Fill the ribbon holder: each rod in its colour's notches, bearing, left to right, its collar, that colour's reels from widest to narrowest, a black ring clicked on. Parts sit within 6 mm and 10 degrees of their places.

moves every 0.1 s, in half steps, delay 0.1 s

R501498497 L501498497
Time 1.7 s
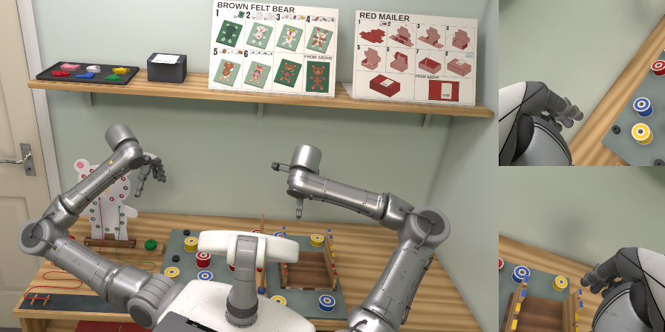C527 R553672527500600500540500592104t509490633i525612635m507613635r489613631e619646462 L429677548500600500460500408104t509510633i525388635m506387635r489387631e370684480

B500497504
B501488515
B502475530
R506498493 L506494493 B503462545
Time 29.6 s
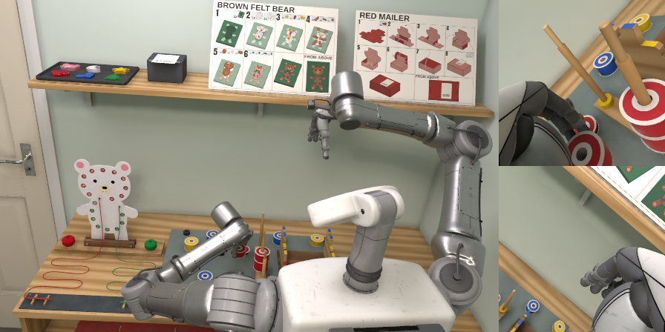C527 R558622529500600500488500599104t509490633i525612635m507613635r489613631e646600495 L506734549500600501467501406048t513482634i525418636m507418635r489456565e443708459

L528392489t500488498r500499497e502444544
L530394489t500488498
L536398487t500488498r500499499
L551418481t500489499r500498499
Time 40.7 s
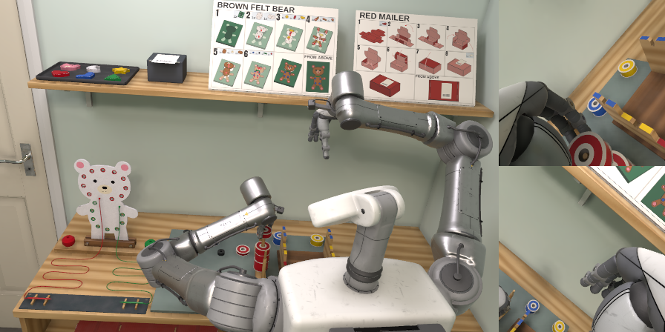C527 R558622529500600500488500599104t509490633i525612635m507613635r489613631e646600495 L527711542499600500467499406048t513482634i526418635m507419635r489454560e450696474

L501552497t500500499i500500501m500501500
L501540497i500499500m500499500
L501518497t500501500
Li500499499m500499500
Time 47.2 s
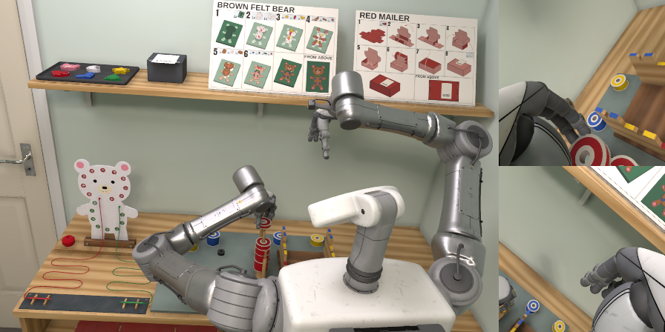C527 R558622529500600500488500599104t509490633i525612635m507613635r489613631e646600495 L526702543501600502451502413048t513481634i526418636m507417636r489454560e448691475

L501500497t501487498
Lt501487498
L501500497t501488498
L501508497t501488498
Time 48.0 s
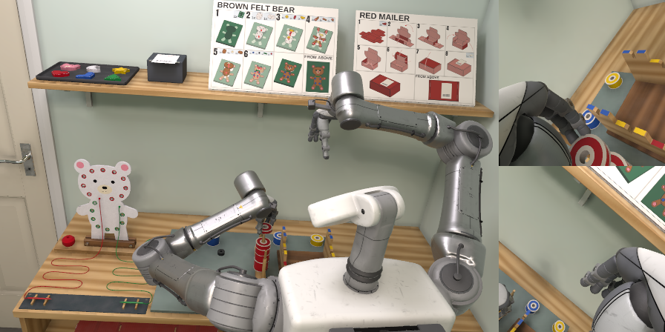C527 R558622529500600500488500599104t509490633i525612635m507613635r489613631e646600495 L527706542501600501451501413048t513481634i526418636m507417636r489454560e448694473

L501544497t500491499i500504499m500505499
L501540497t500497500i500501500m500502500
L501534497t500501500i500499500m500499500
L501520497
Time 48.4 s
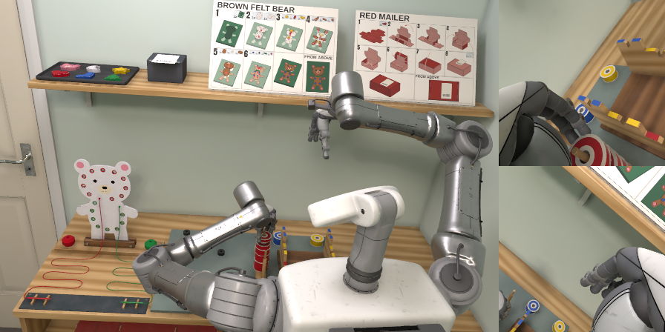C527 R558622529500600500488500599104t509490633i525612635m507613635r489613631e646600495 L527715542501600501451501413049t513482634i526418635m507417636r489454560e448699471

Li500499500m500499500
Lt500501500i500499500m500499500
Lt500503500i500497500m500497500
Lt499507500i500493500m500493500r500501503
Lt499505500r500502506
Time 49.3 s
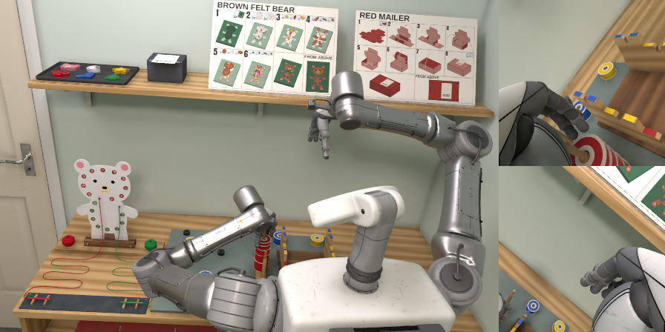C527 R558622529500600500488500599104t509490633i525612635m507613635r489613631e646600495 L527718542501600501451501413064t512489634i526409636m507409636r489457568e448700470

L467478521502506499500t501492500i500506500m500506499
L444512538500510500500t502490500i500509500m500509500
L428542548498510501500t501495500i500506500
L425556550500508500500t500496500i499502500m500502500r500500499
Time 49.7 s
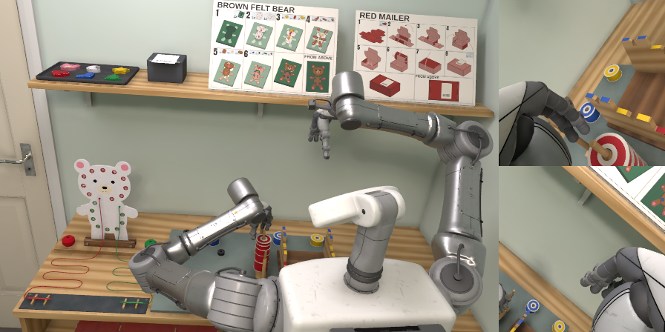C527 R558622529500600500488500599104t509490633i525612635m507613635r489613631e646600495 L521714546501600501447502415051t513482634i526415636m507415635r489457571e445697469

L425562550502508499500t500501500i500502500m500501500r500500499
L426562547502508499500t500498500i500504500m500504500r501500500
L426562547503508501500t500499500i500502500m500502500r500500501
L428564548501506502500t500501500i500501500
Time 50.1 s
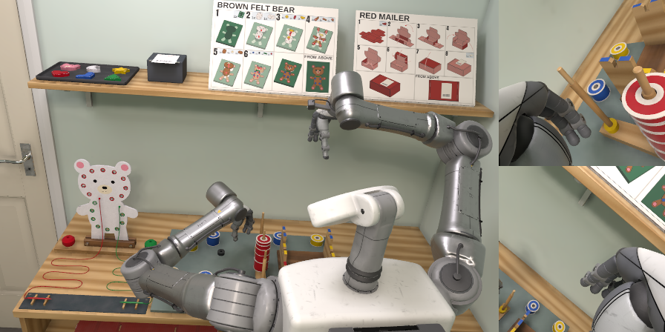C527 R558622529500600500488500599104t509490633i525612635m507613635r489613631e646600495 L506727557501600501442501419045t514480634i526419636m507419635r489457571e442698465

L432566545501506502500t500498500i500501500m500501500
L440566540502508499500t500497500i500502500m500502500r500500499
L464560522t500500501i500501500m500501500r500500499
L486546508501502502500t500499500
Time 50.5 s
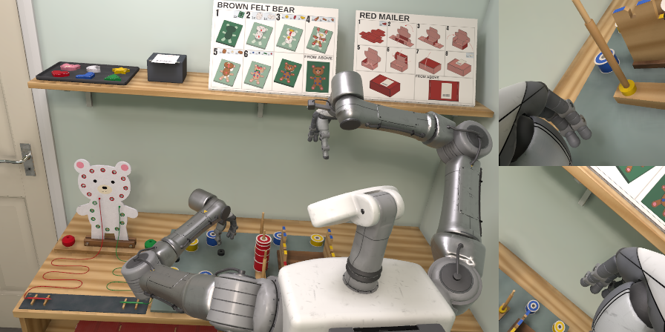C527 R558622529500600500488500599104t509490633i525612635m507613635r489613631e646600495 L491740566501600501438501422041t514478634i526421636m507421635r489457571e443699466

L500524500501502502500
Lr500500501
hold
hold
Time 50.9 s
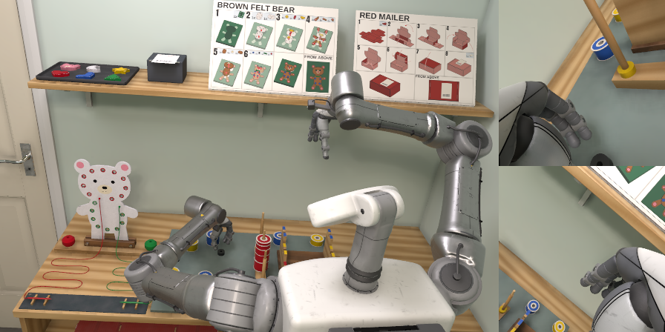C527 R558622529500600500488500599104t509490633i525612635m507613635r489613631e646600495 L489747568501600501436501423039t514477634i526422636m507422635r489457571e444701466

hold
hold
L503496497
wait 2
L504516499
L504534499t500499500i500502500m500502500
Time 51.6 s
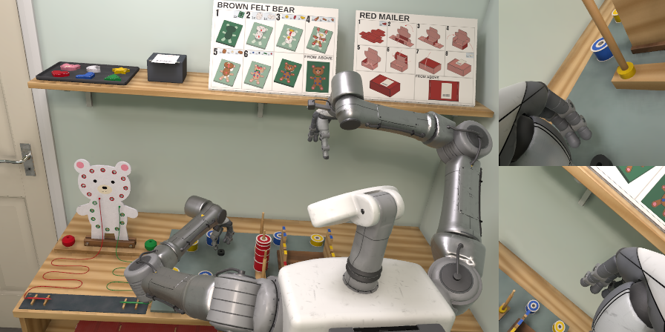C527 R558622529500600500488500599104t509490633i525612635m507613635r489613631e646600495 L490747568501600501436502423039t514477634i526422636m507422635r489457572e444701466

L501542497t501495500i500506500m500505500
L499534498t501492500m500508500
L501520497t501491500i500506500m500505500
Lt500497500i500506500m500505500
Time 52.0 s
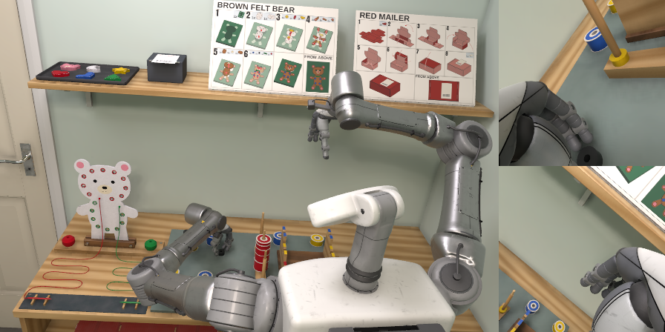C527 R558622529500600500488500599104t509490633i525612635m507613635r489613631e646600495 L490755568501600501436501423028t515471634i526427636m507428635r489457572e446704465

Lt501497500m500504500
Li500501499m500502499r500500499
L501500497t501492498i499502499m499503498r500500497
Lt501487496i499505498m499505497
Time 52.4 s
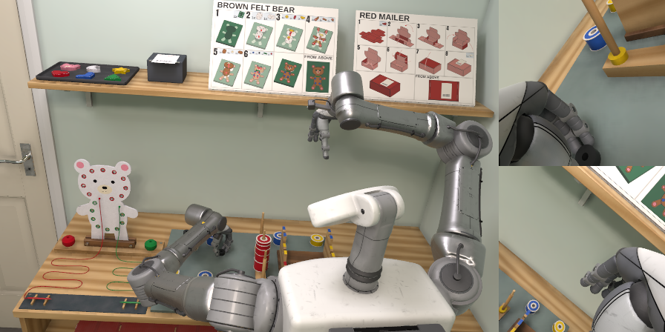C527 R558622529500600500488500599104t509490633i525612635m507613635r489613631e646600495 L490755568501600501436501423023t515469634i526431635m507430635r489457571e446704465

L501496497t501486496r500500497
L502474499t501487496i499506498m500506498r500500497
L504446499t500492498i500504499m500505499r500500497
L514418491t500493498r500500497
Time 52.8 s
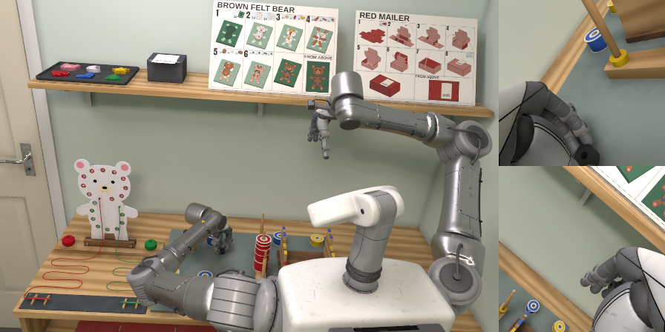C527 R558622529500600500488500599104t509490633i525612635m507613635r489613631e646600495 L490752568501600501436501423020t516467633i525432635m506430635r489457567e446704465

L525402482t500493498r500499497
L537396473t500491498i499504499r500499497
L547398467t500489497i499505499m500505498r500499497e486462509
L552402463t500488497m500506498
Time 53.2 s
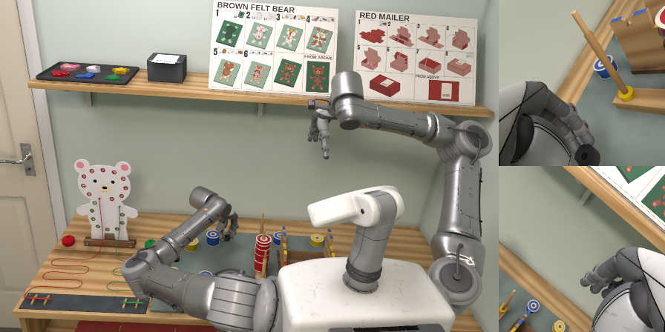C527 R558622529500600500488500599104t509490633i525612635m507613635r489613631e646600495 L495733564501600502437502423020t516468634i526432635m507431635r489456563e442698466

L554402462t500487497i499506499r500499498
L554404462t500487497m500507498
L556404462t500487496i499506498r500498499
L557406459t500487496
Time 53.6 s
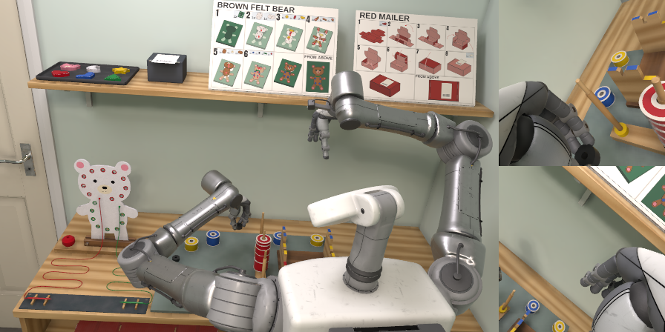C527 R558622529500600500488500599104t509490633i525612635m507613635r489613631e646600495 L506714556501600502436502423020t516467634i526432635m507431635r489454561e440690468

L561410458t500487496
L568428453t500487496
L573454449t500487496
L566482454t500488496
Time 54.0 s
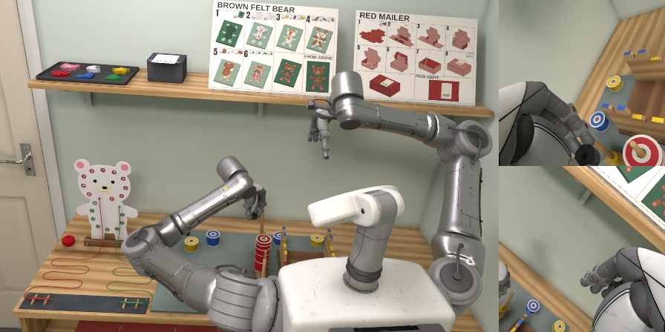C527 R558622529500600500488500599104t509490633i525612635m507613635r489613631e646600495 L518698547501600502437502423020t516467634i526432635m507431635r489453560e442684472

L551498466t500488496
L529506481t500487497
Lt500487497
Lt499492498i499504499m500505498
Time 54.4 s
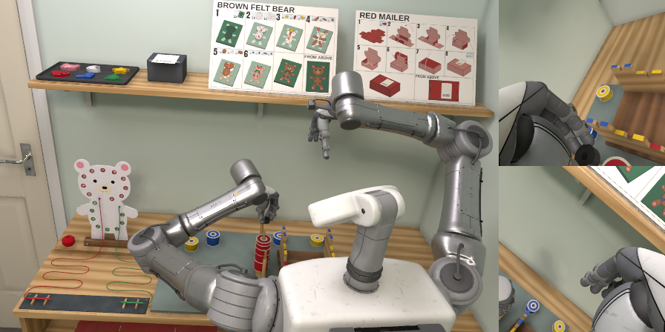C527 R558622529500600500488500599104t509490633i525612635m507613635r489613631e646600495 L527697542501600501436502423020t516467634i526432635m507431635r489453560e445684475

L499498498t499492498
Lt499491498
Lt499491498
L501506497t499491497i500503499
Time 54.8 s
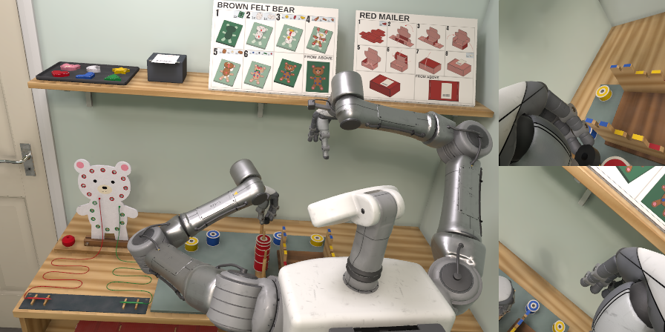C527 R558622529500600500488500599104t509490633i525612635m507613635r489613631e646600495 L527697542501600501436501423021t515468634i525432635m507431635r489453560e445684475

L500520496503500503500t499491497
L500530496t499491497
L500532496503502503500t499491498
L501528497t499491498
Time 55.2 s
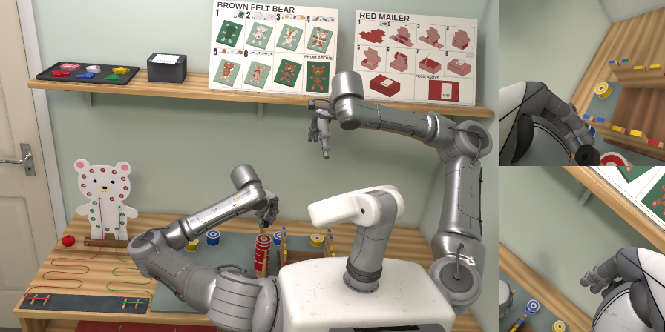C527 R558622529500600500488500599104t509490633i525612635m507613635r489613631e646600495 L527702541500600503436502423020t516468634i526432635m507431635r489453560e445687474

L501522497t499491498
L501516497t499491498
L501512497t499491498
L501508497t499491498
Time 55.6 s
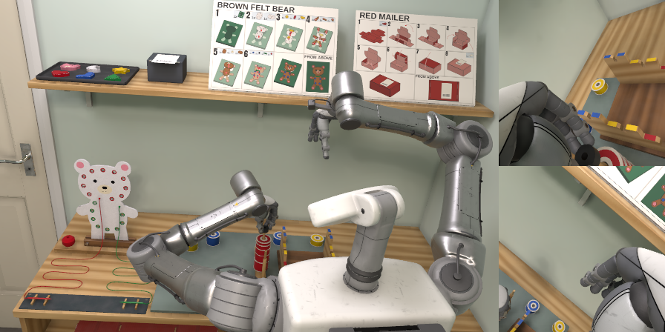C527 R558622529500600500488500599104t509490633i525612635m507613635r489613631e646600495 L527707541499600503436502423021t516468634i526432635m507431635r489453560e445690473

Lt499491498
L501500497t499491498
Lt499491497
Lt499491497
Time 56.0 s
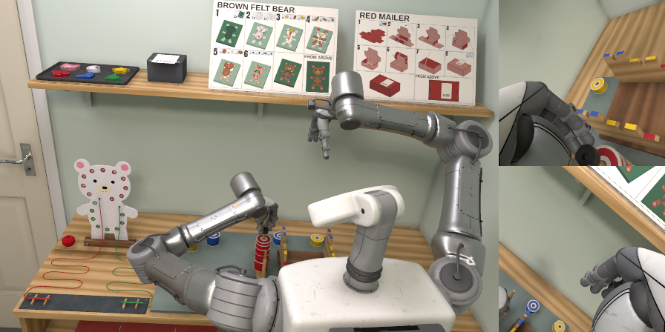C527 R558622529500600500488500599104t509490633i525612635m507613635r489613631e646600495 L527708541499600503436502423021t516468634i526432635m507431635r489453560e445690472

L501504497t499487496i499505499m499507497
L501516497t500484495i499507498m499508496
L501526497t500483495m499509496
L500528500t500483495i499507498
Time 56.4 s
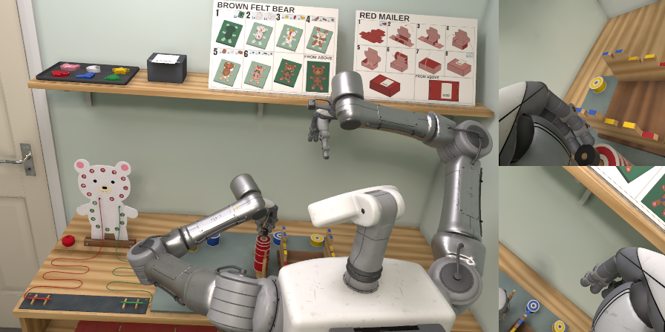C527 R558622529500600500488500599104t509490633i525612635m507613635r489613631e646600495 L527710541499600503436502423020t516467633i526433635m506431635r489453560e445691472

L500520500t500491498i499504499m500504499
L501510497t500501500i500499500m501500500
Lm500499500
Lt500501500i500499500
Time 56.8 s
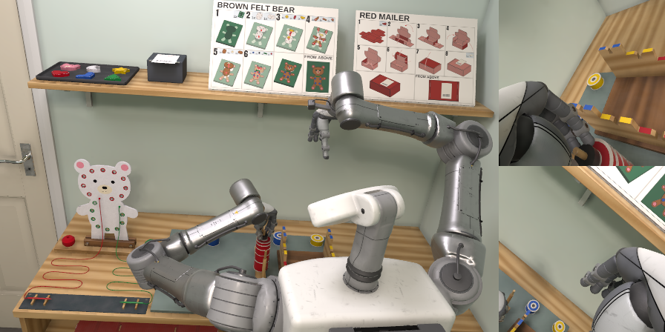C527 R558622529500600500488500599104t509490633i525612635m507613635r489613631e646600495 L527714541499600503436502423022t515469634i526432635m507430635r489453560e445694470

Li500499500m500499500
Lt500501500i500499500m500499500
Lt500502500i500498500m500498500
hold
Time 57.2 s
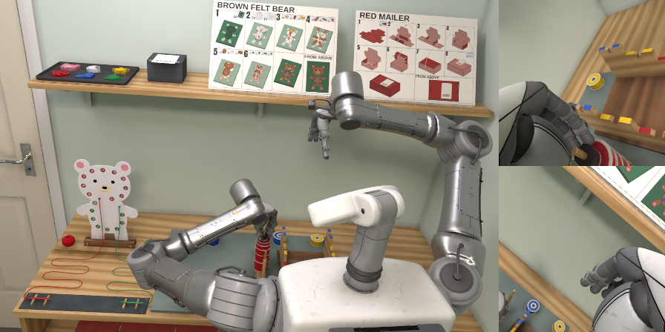C527 R558622529500600500488500599104t509490633i525612635m507613635r489613631e646600495 L527714541499600503436502423024t515470634i526430635m507429635r489453560e445694470

Li500497500m500498500r500501503
Lr500503506
L501490497499500498500t500501500r500503507
L499476498497500497500i500499500r500502507
L499472498497500497500t500498500i500503500m500503500r500501505
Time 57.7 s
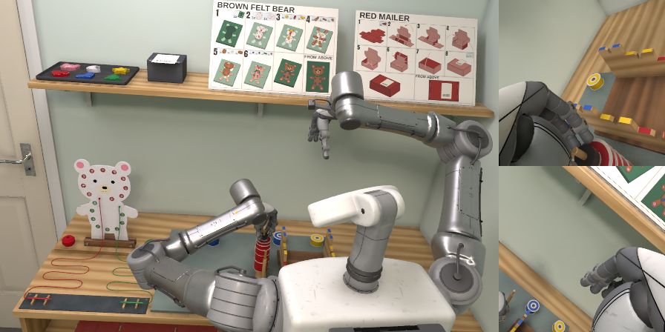C527 R558622529500600500488500599104t509490633i525612635m507613635r489613631e646600495 L527713541500600503436502423029t515471634i526427635m507427635r489456566e445694470

Lt501496500i500504500m500505500r500500503
Li500504500
L500498500t500497500i500504500m500505500
Lt500498500i500504500
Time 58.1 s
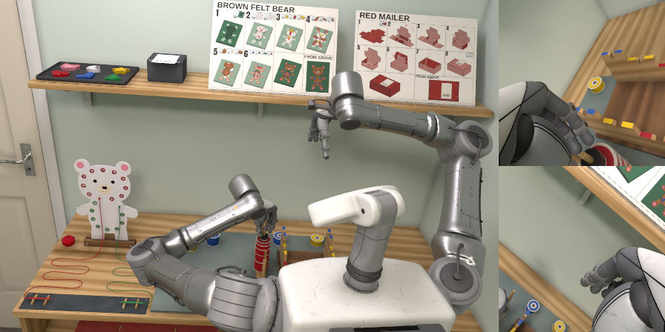C527 R558622529500600500488500599104t509490633i525612635m507613635r489613631e646600495 L527710541501600501436502423022t515468634i526431635m507431635r489457571e444692471

Lt500498501
Lt500497501
Lt500498500i499502500m500502500
Lt501490497i499505499m500505498r500500498
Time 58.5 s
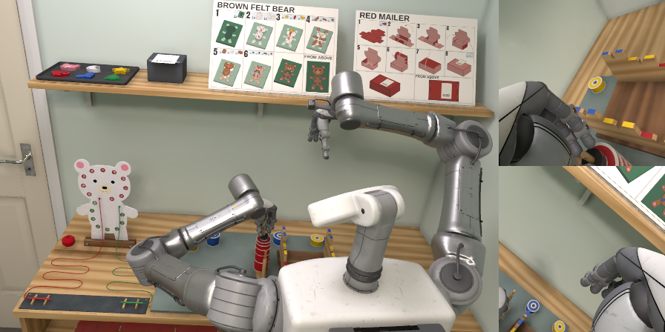C527 R558622529500600500488500599104t509490633i525612635m507613635r489613631e646600495 L526710541501600501436502423016t516466635i526435635m506434635r489457571e444692471

Lt500499500i500499500m501500500r500500501
L501504497m500498501r500500501
L501516497i500497501m500497501
L501526497
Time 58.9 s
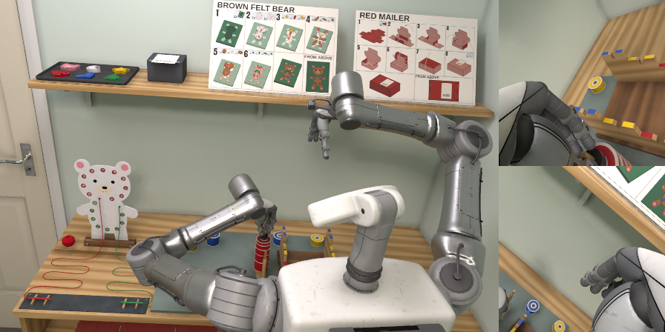C527 R558622529500600500488500599104t509490633i525612635m507613635r489613631e646600495 L527710541501600501436502423011t516463634i526435635m507436635r489457571e444692471

L501530497
L500534496
Lm500497503
L499526498
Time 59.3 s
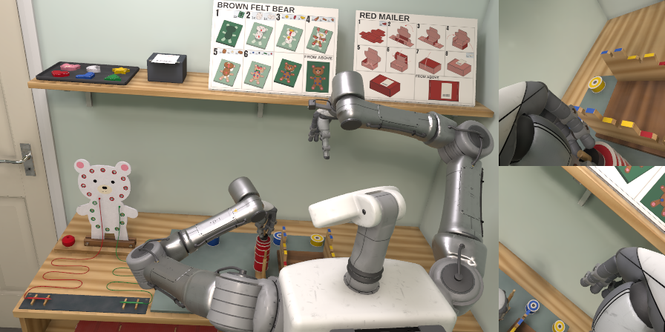C527 R558621528500600500488500599104t509490633i525612635m507613635r489613631e646600496 L527712541501600503436503423013t516465634i525434636m507436633r489457572e445694470

L499516498m501496505
L499508496t499504500i500496500m501491505
L499500496t499508499i500492499m501486504
L500496496t498513499i500490500m500480504
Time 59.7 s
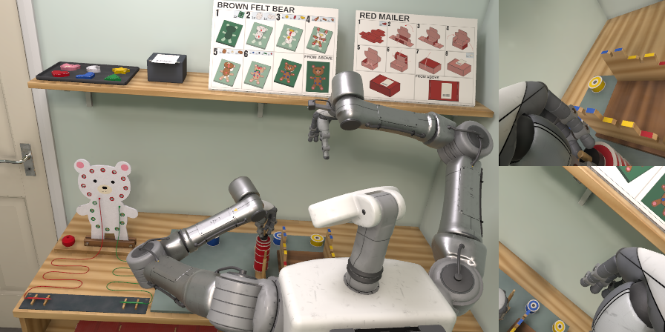C527 R558622529500600500488500599104t509490633i525612635m507613635r489613631e646600496 L527712542501600502436502423014t516465634i525433636m507436634r489457572e445693471

L500492496i500491500m500479503
L500490496t499505500i500495500m500484501
L501488497m500495500
L501488497m500506498
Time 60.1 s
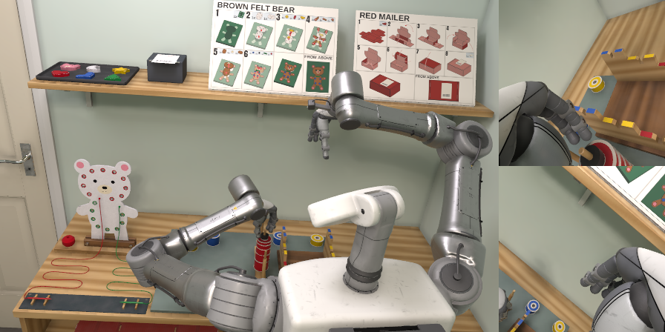C527 R558622529500600500488500599104t509490633i525612635m507613635r489613631e646600495 L526711541501600501436502423044t514477634i525422635m507413637r489457572e444692471

Lm500509498
Lm500507499
Lt500499500
hold
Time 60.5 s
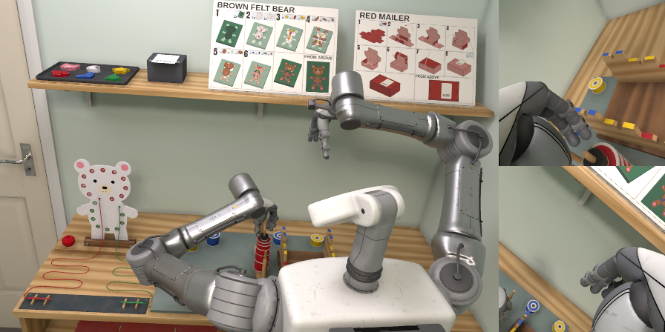C527 R558622529500600500488500599104t509490633i525612635m507613635r489613631e646600495 L527709541501600501436502423040t514477634i525422635m507421635r489457572e444691471

L502484499
L501460497
L484454487496500495500t499504500i500496500m500496500
L452478465489500489500t499508500i500492500m500492500
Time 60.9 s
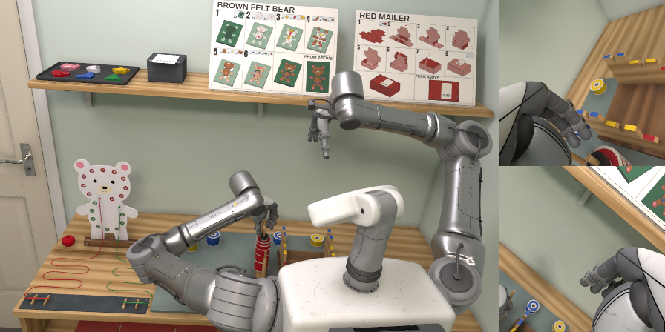C527 R558622529500600500488500599104t509490633i525612635m507613635r489613631e646600495 L527706541501600501436502423039t514477634i525422635m507422635r489457572e444689472

L425508447485500484500t498510500i500490500m500490500
L410528438485500484500t499509500i500492500m500492500
L408540437485500484500
L410544436485500482500
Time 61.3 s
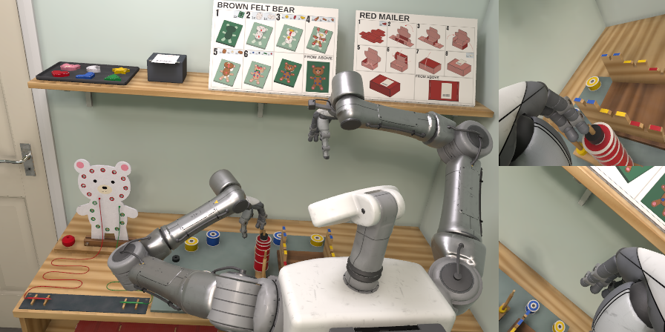C527 R558622529500600500488500599104t509490633i525612635m507613635r489613631e646600495 L514705532510599493436501423059t513487634i525411635m507411636r489457572e433689460

L411546435483500483500
L410546438483500483500
L413550439485500482500
L415554440485500484500
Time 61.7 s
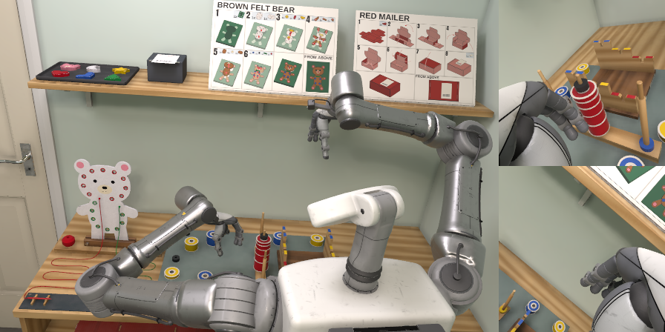C527 R558622529500600500488500599104t509490633i525612635m507613635r489613631e646600495 L496715519522596483436501423063t512489634i525410635m507410636r489457572e421691439

L428568450484500485500
L451586467484500485500
L477590483486500486500
L493578492
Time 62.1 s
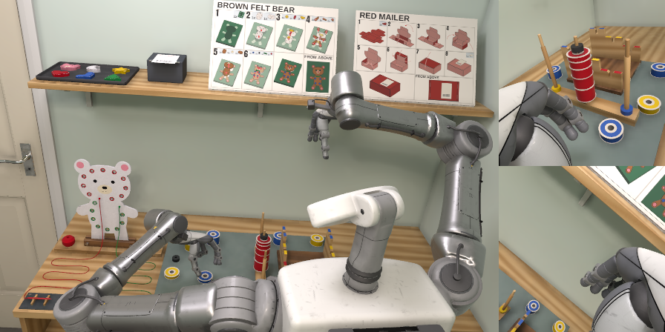C527 R558622528500600500488500599104t509490633i525612635m507613635r489613631e646600495 L481729509534590473436501423063t512489634i525410635m507410636r489457572e417693423

L499548498
L501520497
hold
hold
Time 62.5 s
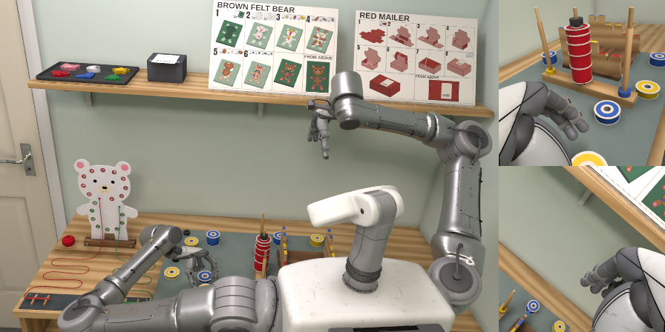C527 R558622529500600500488500599104t509490633i525612635m507613635r489613631e646600495 L480740509537588470436500423063t512489634i525410635m507410636r489457572e419699421

hold
L502512499
L502528499
L504538499
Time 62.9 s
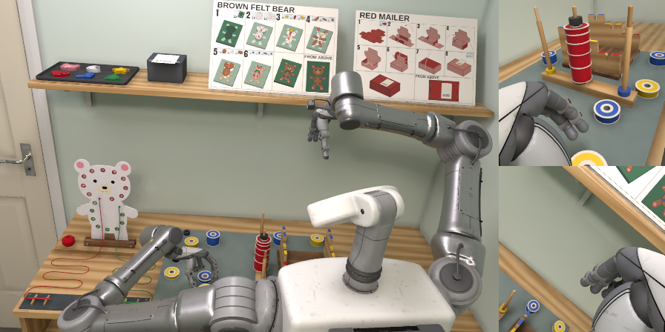C527 R558622529500600500488500599104t509490633i525612635m507613635r489613631e646600496 L480741508536588470436500423063t512489634i525410635m507410636r489457572e419699421

L502538499
L501534497
L503528497t501497500i500502500m500502500
L502518499t501493500i500505500m500505500
